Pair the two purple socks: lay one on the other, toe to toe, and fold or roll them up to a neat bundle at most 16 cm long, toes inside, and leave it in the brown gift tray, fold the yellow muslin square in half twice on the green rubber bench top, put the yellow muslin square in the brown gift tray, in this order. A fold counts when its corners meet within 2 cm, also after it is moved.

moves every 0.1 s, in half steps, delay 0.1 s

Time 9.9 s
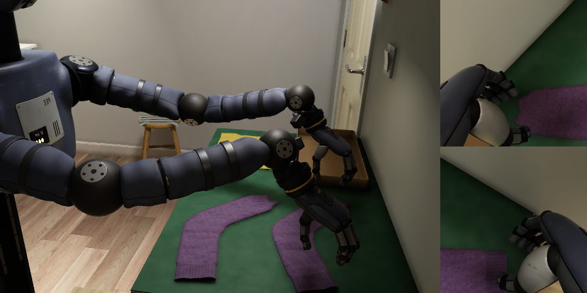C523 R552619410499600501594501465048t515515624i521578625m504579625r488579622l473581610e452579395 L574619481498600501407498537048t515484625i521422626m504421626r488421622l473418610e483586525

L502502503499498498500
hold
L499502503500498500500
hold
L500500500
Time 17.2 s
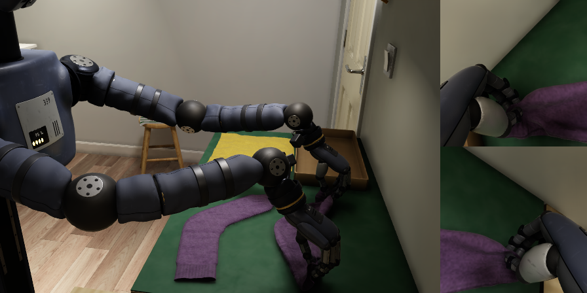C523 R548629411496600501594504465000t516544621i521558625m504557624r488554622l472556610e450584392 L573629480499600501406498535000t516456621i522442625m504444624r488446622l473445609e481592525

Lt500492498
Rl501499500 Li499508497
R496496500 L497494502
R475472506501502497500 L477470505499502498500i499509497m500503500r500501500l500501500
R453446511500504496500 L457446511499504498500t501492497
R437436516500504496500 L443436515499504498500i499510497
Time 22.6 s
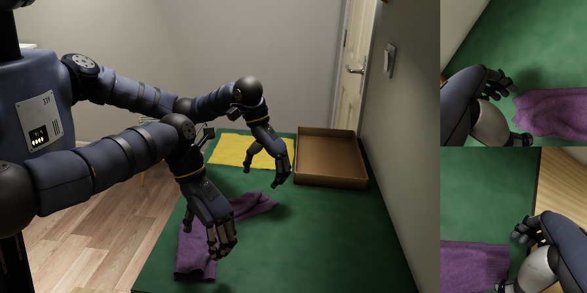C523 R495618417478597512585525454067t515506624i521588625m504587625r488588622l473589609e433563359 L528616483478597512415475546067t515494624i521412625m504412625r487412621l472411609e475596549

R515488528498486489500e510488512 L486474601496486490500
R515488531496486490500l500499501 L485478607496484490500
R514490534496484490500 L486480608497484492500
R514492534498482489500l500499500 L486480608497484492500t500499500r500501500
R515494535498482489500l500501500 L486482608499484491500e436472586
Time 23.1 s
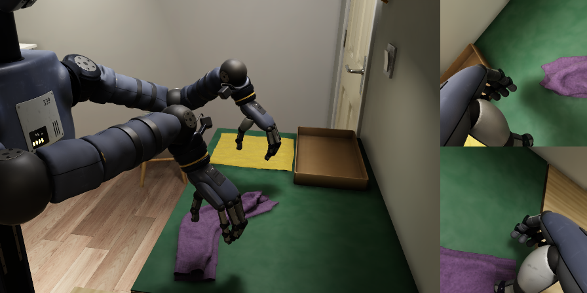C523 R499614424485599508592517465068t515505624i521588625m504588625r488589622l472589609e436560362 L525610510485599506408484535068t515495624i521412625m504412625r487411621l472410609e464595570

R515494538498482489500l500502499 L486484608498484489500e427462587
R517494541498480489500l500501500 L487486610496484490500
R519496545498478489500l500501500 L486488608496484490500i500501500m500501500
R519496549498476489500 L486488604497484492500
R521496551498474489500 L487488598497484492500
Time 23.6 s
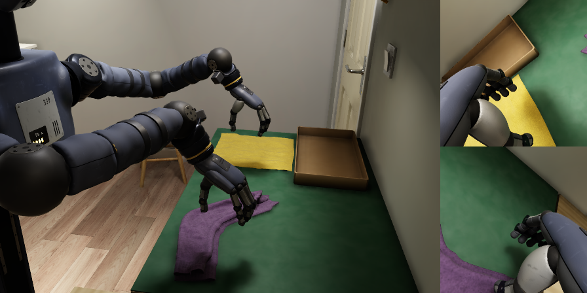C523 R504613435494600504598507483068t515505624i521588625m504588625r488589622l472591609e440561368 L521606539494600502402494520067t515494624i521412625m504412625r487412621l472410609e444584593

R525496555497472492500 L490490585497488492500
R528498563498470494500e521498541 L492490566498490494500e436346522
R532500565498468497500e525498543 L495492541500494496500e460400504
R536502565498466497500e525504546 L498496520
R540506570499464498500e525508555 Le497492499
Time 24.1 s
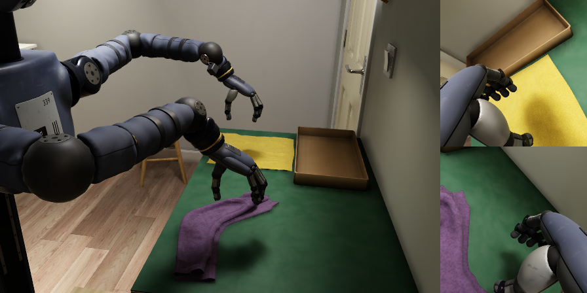C523 R511612450499600500600501510068t515505624i521588625m504588625r488589622l472591609e446561377 L519603559500600500401500510067t515494624i521413625m504413625r487412621l472410609e425552603

R540512579498460501500e526514564
R544516584498456501500e527520575 Le499502498
R548514590500454500500e525522588
R547518589501454502500e523528599 Le503512501
R549516588499456503500
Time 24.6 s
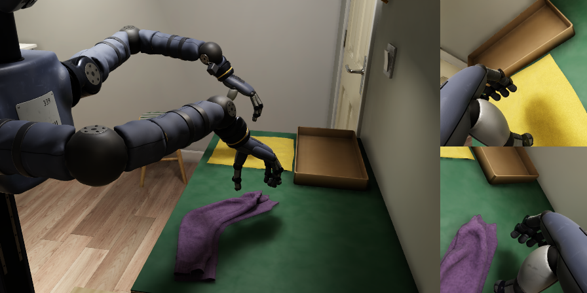C523 R523615472499600498588502547068t515505624i521588625m504588625r488589622l472591609e454565397 L519603560500600500401500510067t515494624i521413625m504413625r487412621l472410609e425550602

R535516563499468503500 L500502500
R514508529
R502502503502496499500
R500500496
hold
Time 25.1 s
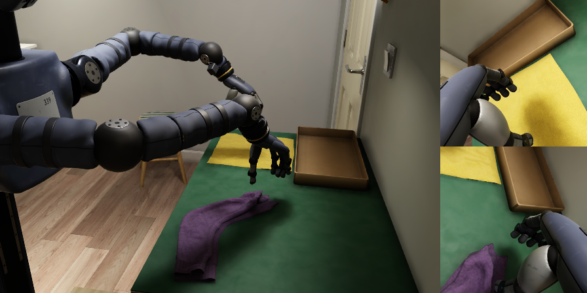C523 R530618485497600498575504566068t515505624i521588625m504588625r488589622l472591609e456569416 L519603560500600500401500510067t515494624i521413625m504413625r487412621l472410609e425551603

hold
R498516501
R493540500499502498500
R492554498
R493552500
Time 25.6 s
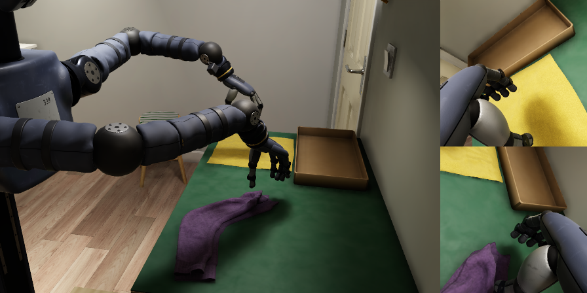C523 R530622485498600498575503566068t515505624i521588625m504588625r488589622l472591609e456571415 L519603560500600500401500510067t515494624i521413625m504413625r487412621l472410609e425551603

R496544500
R497538502
R500530500
R500524500
R500516500
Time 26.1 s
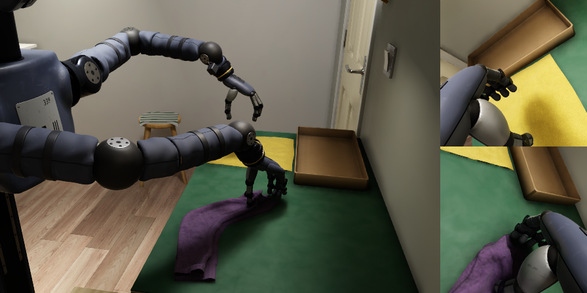C523 R529634485498600498575503566068t515505624i521588625m504588625r488589622l472591609e455578415 L519603560500600500401500510067t515494624i521413625m504413625r487412621l472410609e425551603

hold
hold
Rm501501500
Rt500502500i500498500m501500500l500499500
R499506498t500504500i500497500m500499500r500493500l500493501
R496504498t501509500i500495500m500498500
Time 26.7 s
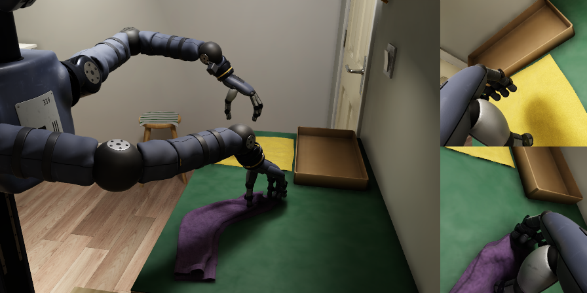C523 R529635485498600498576503565068t515505624i521588625m504588625r488588622l472589609e455579415 L519603560500600500401500510067t515494624i521413625m504413625r487412621l472410609e425551603

R495504496t501514500i500493500m500496500
Rt501519499i500490500m500494500r500497500l500498500
R498506497t501515499m500494500r500496500l500497500
R499506498t501514499i500492500m500493500r500494500l500494500
R499504498t501511499i500494500m500493500r500493500l500493499
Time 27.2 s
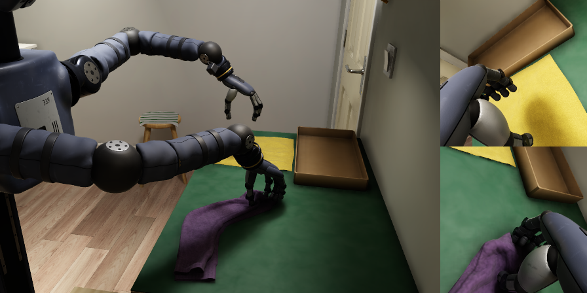C523 R528635485498600497575503566046t515518624i521577625m504581625r488579622l472581610e455579414 L519603560500600500401500510067t515494624i521413625m504413625r487412621l472410609e425551603

R498506497502502499500t500507500i500496500r500494500l500495500
R498506497t500503500i500499500m500498500r500497500
R498506497t500499500i500501500r500500499l500501500
R498506497t500496500i500503500r500503500l500502500
Rt500497500i500501500m500498500r500501500l500500499
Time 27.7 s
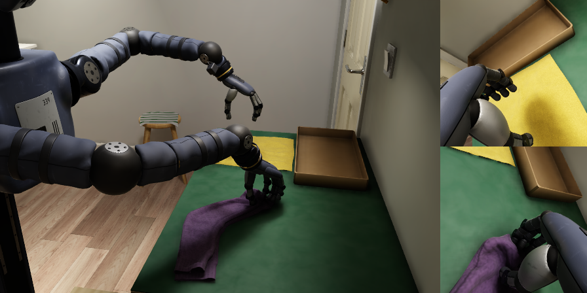C523 R527635484498600498576503565036t515524624i521573625m504575625r488573621l472576609e455579412 L519603560500600500401500510067t515494624i521413625m504413625r487412621l472410609e425551603

R496506498t500496501l500499500
R495506496t500498501m500501500r500496500l500497500
Rt501504500i500497500m500499500r500495500l500496500
R497506495t501509498i500493499m500498499l500496500
R495506496t501513497i500491498m500496499
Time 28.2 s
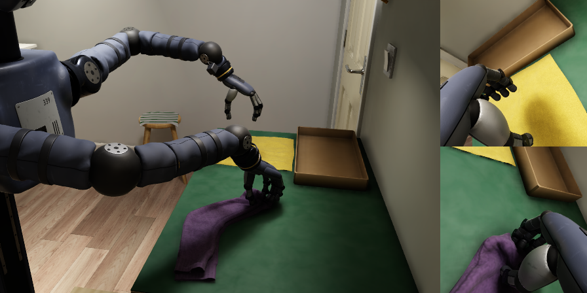C523 R527635484498600498576503565032t515526623i521572625m504574625r488571622l472573609e454579411 L519603560500600500401500510067t515494624i521413625m504413625r487412621l472410609e425551603

R495506496t501513498m500496500r500498500l500498500
R498506497t501510498i500496499m500496500r500497500l500498500
Rt501507498i500496500m500496500r500496500l500497500
R499504498t501507498i500496500m500496499r500496500l500496500
R498504497m500497500
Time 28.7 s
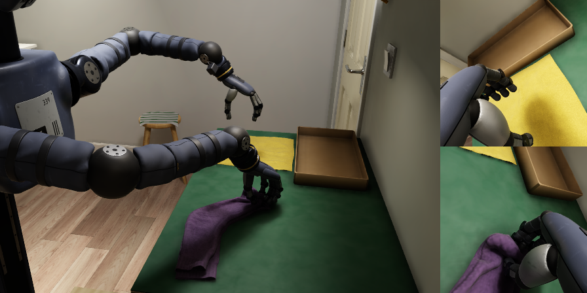C523 R526635483498600498576503565013t516538621i521563623m504568624r488567622l472569609e454579410 L519603560500600500401500510067t515494624i521413625m504413625r487412621l472410609e425551603

R497504495t501505499i500497500m500497500r500497500l501497500
R496504498t500505499i500497500r500497500
R496504498i500496499m500497499r500497500l500497500
R496506498t500505499i500496499r500497500
R497506495i500496499m500497500l500498500
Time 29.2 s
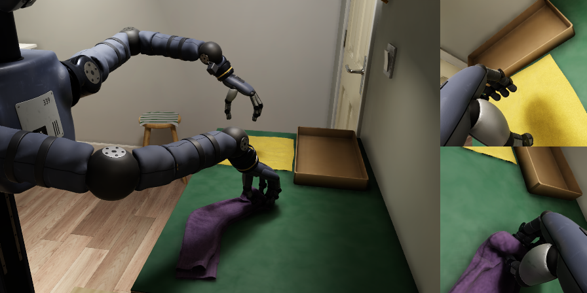C523 R525635482498600498576502565006t516542620i521560624m504564624r488563622l472564609e454579408 L519603560500600500401500510067t515494624i521413625m504413625r487412621l472410609e425551603

R497506495i500496499
R495506496t501504499i500495499m500497500r500498500l500498500
R495506496t501505499i500494499r500498500
R494506494
Ri500493498m500497499r500498499l500499500
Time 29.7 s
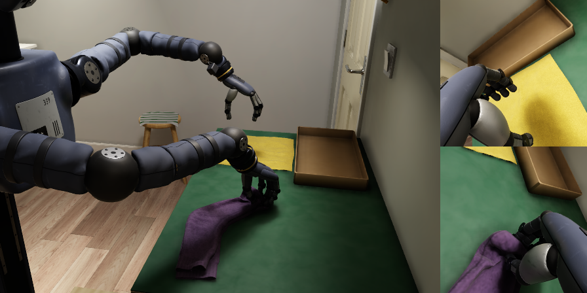C523 R525635482499600498576502565003t516544621i521561625m504563625r488560622l472562609e454579407 L519603560500600500401500510067t515494624i521413625m504413625r487412621l472410609e425551603

R495508496t500505498m500496499r500497499l500498500
Ri499492498
hold
hold
Rt501506498m501496499
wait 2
R497498495i500492498r500499500l500499500
R498484497
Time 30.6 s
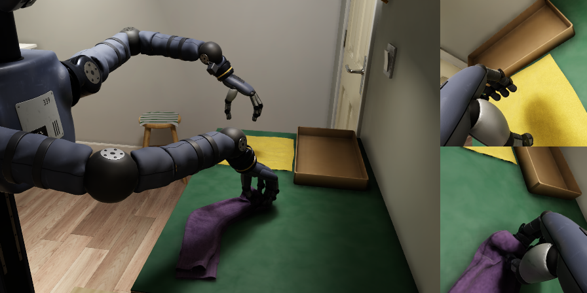C523 R524635482499600499576502565002t516544621i520561625m504562625r488557621l472559609e454579406 L519603560500600500401500510067t515494624i521413625m504413625r487412621l472410609e425551603

R499468498m500496499
R500460500t501507497i500492497
R499470498m500496499l500499500
R500488500t501508497r500499500
hold
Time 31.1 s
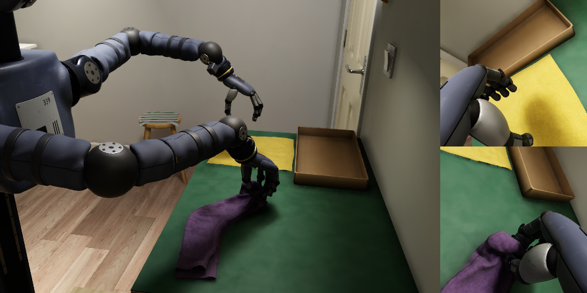C523 R524628481498600498576503565002t516543621i521559625m504561625r488557621l472558609e454576405 L519603560500600500401500510067t515494624i521413625m504413625r487412621l472410609e425551603

hold
R498494497500498500500i499492497
R488472484505492497500
R478450469509488492500
R470444457512484490500
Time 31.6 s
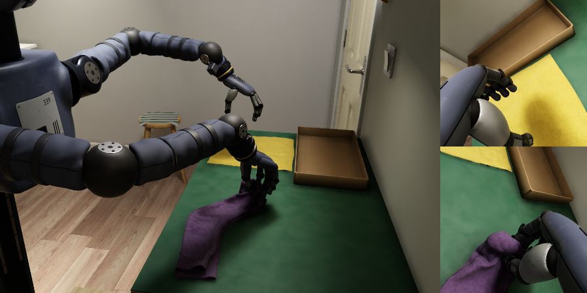C523 R523626480499600499574501567002t516543621i521559625m504560625r488556621l472558609e454575403 L519603560500600500401500510067t515494624i521413625m504413625r487412621l472410609e425551603

R465450453512480490500e478492417
R462454448514478489500e471496414
R460458445515478486500
R457464440516476485500
R452472436516476485500
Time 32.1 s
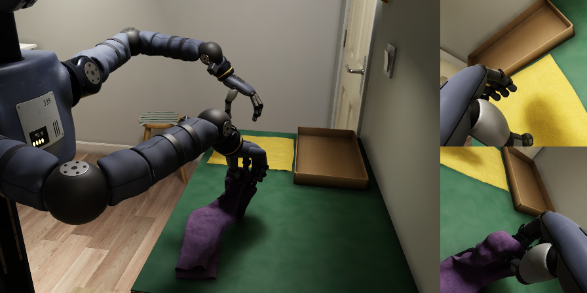C523 R514612468510599512560484578002t516543621i521559625m504560625r488556621l472558609e447574379 L519603560500600500401500510067t515494624i521413625m504413625r487412621l472410609e425552603

R453486433515476483500
R453502433513474483500
R453520433513474483500
R451532434512474481500
R456540438510476482500t500508497
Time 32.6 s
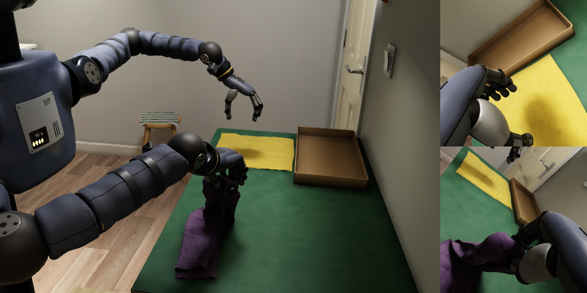C523 R502610451521593528537465586002t517543621i521560625m504560625r488556621l472558609e430584359 L519603560500600500401500510067t515494624i521413625m504413625r487412621l472410609e425552603

R460540445508480483500e436540467
R465542453506482487500
R473546461502484489500
R477550467500488493500
R481546474500492496500
